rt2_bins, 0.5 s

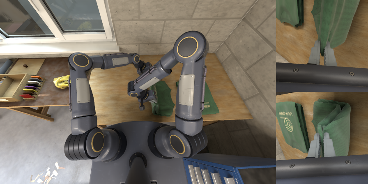R 315 -128 943, -1 -61 -79, 1 79 -61, 6. L 542 -130 943, 0 -61 -79, 0 79 -61, 7. Base. Head -2 61. Camera 39 -3 1584, 48 -2 -88, -4 -100 0

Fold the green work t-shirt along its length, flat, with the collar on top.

0 128 164 92 136 128 128 243 128 164 92 138 128 127 241 128 128 128 128 128
